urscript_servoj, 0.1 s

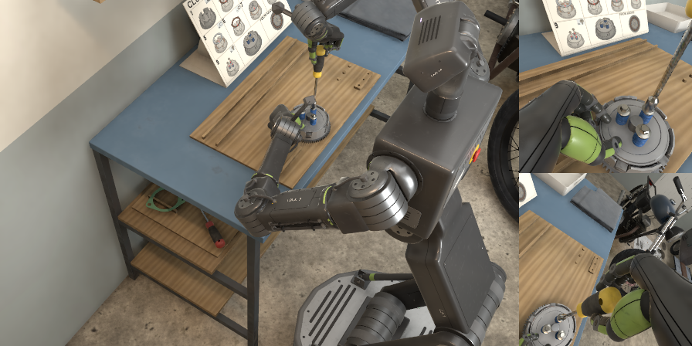R joints 123 34 -122 110 98 -105 159, 425 -243 277, 1 -1 -100, -5 -100 0, 30, tips 14 24 124, 25 68 126, 6 68 126, -10 40 58, -22 40 53. L joints 52 11 -84 85 -146 35 -101, 442 -181 57, -21 -61 -76, -94 33 0, 12, tips 18 -27 124, 17 -64 125, 7 -44 73, -10 -41 65, -21 -39 59. Torso joints 465. Base. Camera -167 980 1434, 34 -53 -78, -84 -55 1
servoj([2.1510, 0.5864, -2.1371, 1.9218, 1.7120, -1.8263, 2.7668]) # right
rq_move(177) # right
set_thumb([0.014, 0.024, 0.124]) # right
set_index([0.025, 0.068, 0.126]) # right
set_middle([0.006, 0.068, 0.126]) # right
set_ring([-0.010, 0.040, 0.058]) # right
set_little([-0.022, 0.040, 0.053]) # right
servoj([0.9073, 0.1856, -1.4587, 1.4860, -2.5567, 0.6145, -1.7616]) # left
rq_move(224) # left
set_thumb([0.018, -0.027, 0.124]) # left
set_index([0.017, -0.064, 0.125]) # left
set_middle([0.007, -0.044, 0.073]) # left
set_ring([-0.010, -0.041, 0.065]) # left
set_little([-0.021, -0.039, 0.059]) # left
set_torso([0.465])
set_base([0.000, 0.000, 0.0000])

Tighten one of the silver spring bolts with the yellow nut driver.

servoj([2.1498, 0.5843, -2.1371, 1.9132, 1.7224, -1.8309, 2.7695]) # right
rq_move(126) # right
set_thumb([0.014, 0.014, 0.124]) # right
set_index([0.024, 0.080, 0.125]) # right
set_middle([0.006, 0.078, 0.125]) # right
set_ring([-0.010, 0.040, 0.061]) # right
set_little([-0.021, 0.040, 0.054]) # right
servoj([0.9024, 0.1836, -1.4659, 1.4748, -2.5568, 0.6176, -1.7644]) # left
rq_move(221) # left
set_thumb([0.016, -0.027, 0.124]) # left
set_index([0.016, -0.066, 0.125]) # left
set_middle([0.007, -0.044, 0.072]) # left
set_ring([-0.010, -0.041, 0.064]) # left
set_little([-0.021, -0.039, 0.058]) # left
